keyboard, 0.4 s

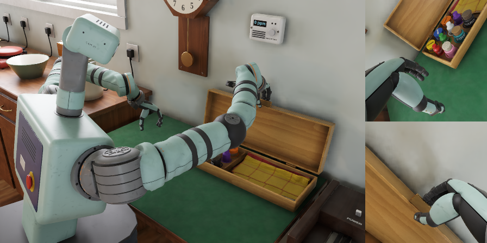R 292 497 1153, 18 96 21, 62 -28 73, 18, tips 13 25 105, 18 56 106, 4 56 106. L -119 601 1165, -4 100 -3, -84 -5 -54, 60, tips 12 -3 105, 18 -75 105, 3 -75 105. Base. Camera 733, 0 45 89, 100 0 0

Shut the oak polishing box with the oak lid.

R> a9 r2 s10 l1 x3 index 0 -1 0 middle -1 -2 -1
